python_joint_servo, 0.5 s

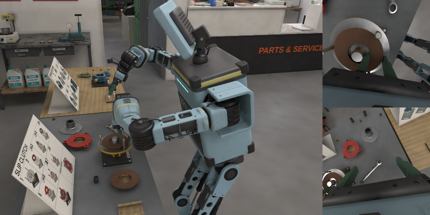R joints 102 78 -76 133 -110 87 66, 426 -359 248, 50 -11 -86, -20 -98 1, 110. L joints 93 4 -88 93 -102 91 -2, 396 -59 98, 1 -1 -100, -100 0 -1, 35. Torso joints 488. Base. Camera 514 1128 855, -22 -87 -44, -97 24 2
right.servo_j([1.786, 1.355, -1.322, 2.320, -1.924, 1.519, 1.147])
right.gripper.move(0.110)
left.servo_j([1.621, 0.078, -1.538, 1.625, -1.777, 1.593, -0.029])
left.gripper.move(0.035)
torso.move(0.488)
base.move(0.000, 0.000, 0.000)

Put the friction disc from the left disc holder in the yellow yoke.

right.servo_j([1.763, 1.332, -1.335, 2.278, -1.955, 1.494, 1.135])
right.gripper.move(0.078)
left.servo_j([1.615, 0.078, -1.544, 1.621, -1.784, 1.586, -0.032])
left.gripper.move(0.050)
